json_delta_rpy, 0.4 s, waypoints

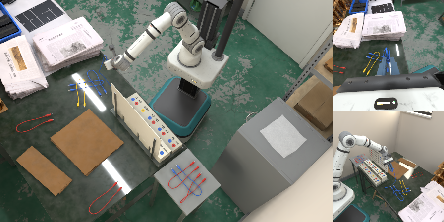R 507 -330 332, -23 -67 -71, -94 33 -1, 11. Base. Camera 1410 468 1888, -46 -19 -87, -54 84 10

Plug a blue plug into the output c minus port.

{"arm": {"position": {"x": -6.6, "y": -2.9, "z": 39.9}, "rotation": {"roll": -0.4, "pitch": 0.2, "yaw": -18.5}, "grip": 0.00}}
